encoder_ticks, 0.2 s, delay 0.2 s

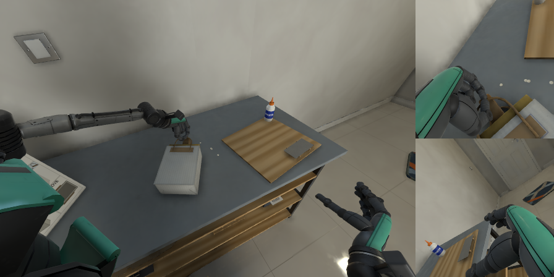R joints -2 40 -34 124 120 44 -15, 491 -129 120, 77 61 -16, 63 -77 11, 96, tips 15 -9 124, 21 102 125, 4 102 125, -12 103 122, -28 102 104. L joints 95 83 -106 98 73 -33 40, 532 419 74, 3 -20 -98, -98 -19 1, 0, tips 18 -40 106, 19 -54 108, 7 -44 65, -10 -42 57, -21 -41 52. Torso joints 221. Base. Head 30 34. Camera 142 44 528, 62 42 -66, 50 -87 -8
2024,2499,1665,3456,3413,2546,1881,96,15,-9,124,21,102,125,4,102,125,-12,103,122,-28,102,104,3126,2993,842,3166,2883,1668,2498,0,18,-40,106,19,-54,108,7,-44,65,-10,-42,57,-21,-41,52,221,0,0,2048,2390,2434

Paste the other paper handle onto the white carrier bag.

2024,2499,1665,3456,3413,2546,1881,96,15,-8,125,21,102,125,4,102,125,-12,103,122,-28,102,104,3124,2992,841,3164,2879,1671,2501,0,19,-43,105,20,-50,106,7,-45,65,-10,-42,57,-21,-41,52,221,0,0,2048,2390,2434
